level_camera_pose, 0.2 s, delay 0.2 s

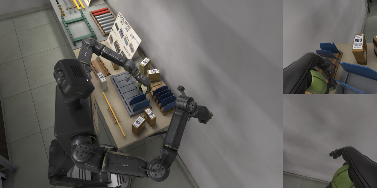R 296 950 541, 0 100 0, 98 0 21, 96, tips 15 -12 123, 23 106 124, 6 106 125, -10 40 66, -21 39 60. L 37 1186 892, 3 99 -12, -95 6 30, 16, tips 15 -31 124, 24 -62 126, 6 -62 125, -10 -40 66, -22 -39 59. Base. Camera 1326, 1 81 59, 100 -1 0
R574738385500600500598500521096t500500500i500500500m500500500r500500500l500500500 L509797473503599488405506530016t500500500i500500500m500500500r500500500l500500500 B500500500

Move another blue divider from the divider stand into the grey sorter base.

Rl501500500 L516796476509599491403506478016t500501500
